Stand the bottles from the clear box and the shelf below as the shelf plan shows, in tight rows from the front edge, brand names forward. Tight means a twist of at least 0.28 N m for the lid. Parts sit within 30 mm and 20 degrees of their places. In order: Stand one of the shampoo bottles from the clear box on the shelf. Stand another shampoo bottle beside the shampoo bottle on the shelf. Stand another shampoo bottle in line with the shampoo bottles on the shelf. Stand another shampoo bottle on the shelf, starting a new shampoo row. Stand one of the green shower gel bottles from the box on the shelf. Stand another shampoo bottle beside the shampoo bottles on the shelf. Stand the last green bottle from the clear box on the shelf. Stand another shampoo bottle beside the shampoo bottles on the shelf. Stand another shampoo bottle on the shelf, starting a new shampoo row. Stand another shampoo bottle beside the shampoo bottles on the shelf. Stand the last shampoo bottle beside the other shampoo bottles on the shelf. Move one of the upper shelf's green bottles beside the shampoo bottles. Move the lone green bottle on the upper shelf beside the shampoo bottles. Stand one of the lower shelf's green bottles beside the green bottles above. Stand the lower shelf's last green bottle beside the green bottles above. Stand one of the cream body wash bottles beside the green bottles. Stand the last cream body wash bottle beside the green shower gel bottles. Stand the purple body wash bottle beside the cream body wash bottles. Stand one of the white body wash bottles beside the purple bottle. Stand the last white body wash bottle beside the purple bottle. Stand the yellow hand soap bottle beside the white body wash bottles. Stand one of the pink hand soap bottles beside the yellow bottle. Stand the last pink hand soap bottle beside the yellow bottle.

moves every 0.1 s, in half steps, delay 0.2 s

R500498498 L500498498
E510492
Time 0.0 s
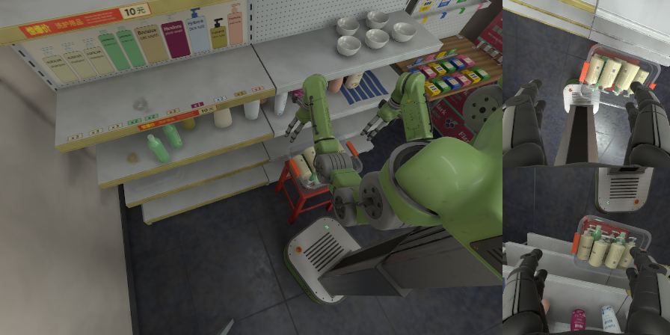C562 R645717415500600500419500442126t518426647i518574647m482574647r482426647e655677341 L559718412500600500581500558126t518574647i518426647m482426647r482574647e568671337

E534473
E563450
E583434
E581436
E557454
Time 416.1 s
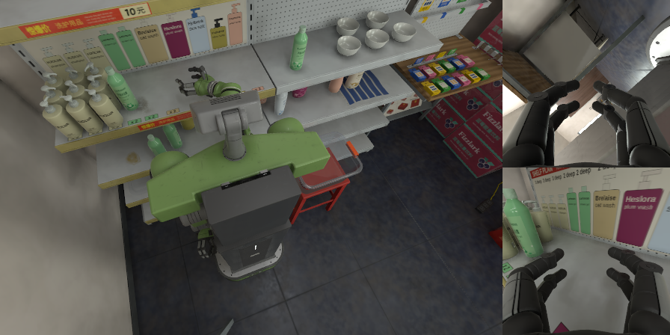C562 R430684456418518555556500583065t518459646i518541646m482541647r482460646e503743397 L441855296519519404565571527020t518518646i518482647m482482647r482518647e441774325

hold
hold
hold
hold
B499500500
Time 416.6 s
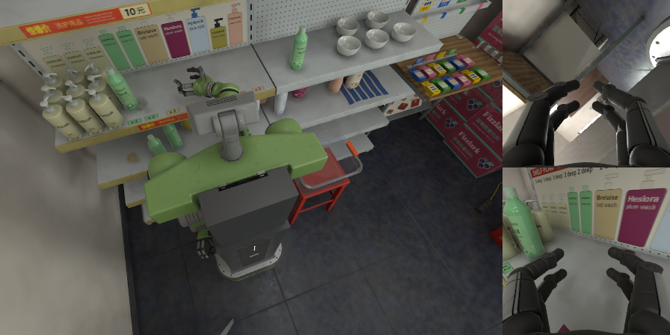C562 R430684456418518555556500583065t518459646i518541646m482541647r482460646e503743397 L441855296519519404565571527020t518518646i518482647m482482647r482518647e441774325

B491496500
B478489500
B464483500
B456480500
B456480500
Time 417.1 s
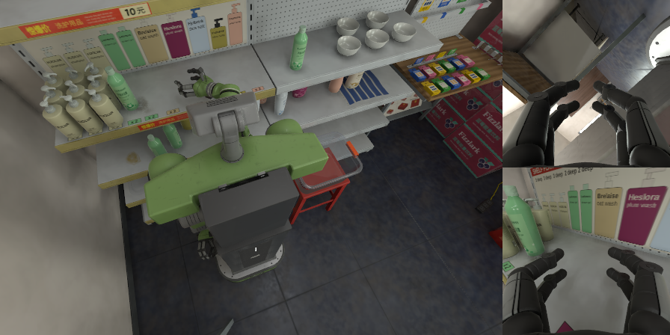C562 R432685452419519555556500583065t518459646i518541646m482541647r482460646e509743391 L445855292520518404566570527020t518518646i518482647m482482647r482518647e447774319

B465483500
B480490500
hold
hold
hold
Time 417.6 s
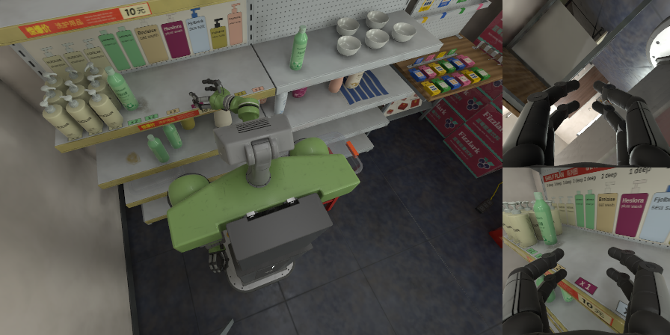C562 R449683436418517555556500583065t518459646i518541646m482541647r482460646e521743379 L460855277519519404565571527020t518518646i518482647m482482647r482518647e459774307

hold
hold
hold
hold
hold
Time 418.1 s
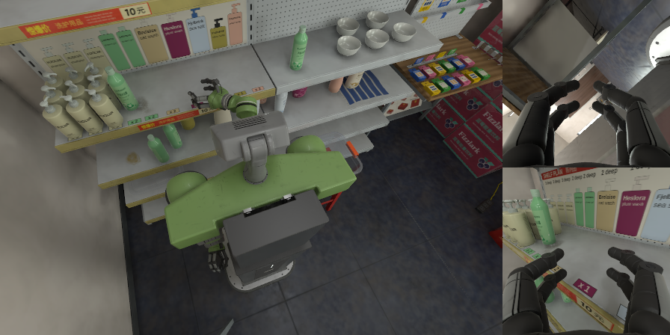C562 R447684438418518555556500583065t518459646i518541646m482541647r482460646e520743379 L458855279520519404565571527020t518518646i518482647m482482647r482518647e458774308

hold
hold
R539490503499500498500t500497500i500503500m500502500r500497500
R576482510495500496500t500492500i500507500m500507500r500492500
R610480522495500494500i500507500
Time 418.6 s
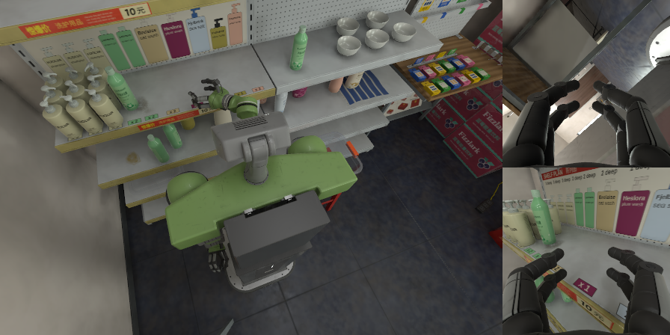C562 R447684438418518555556500583065t518459646i518541646m482541647r482459646e521742380 L458855279520519404565571527020t518518646i518482647m482482647r482518647e458774308

R626482533497500491500t500496500
R634486542499500489500
R632490546500502487500e570472531
R632492548501502490500e570476531
R631492549500502492500e572474525
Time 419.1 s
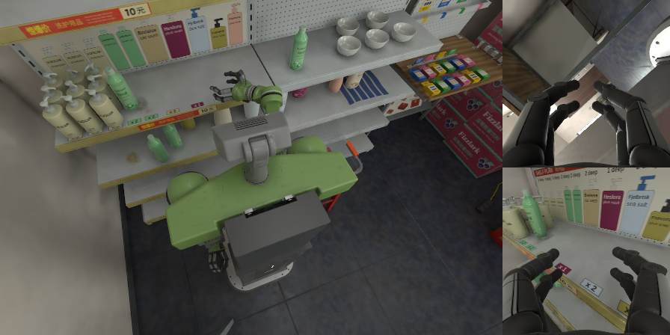C562 R478681446420525554556498583079t518452646i518547646m482547647r482452646e538736386 L459855279520519404565571527020t518518646i518482647m482482647r482518647e458774308

R632494548500500494500e573474520
R634494542499500496500e574474518
R635492538501500496500e575476516 Le503504490
R635492538502500499500
R635492538
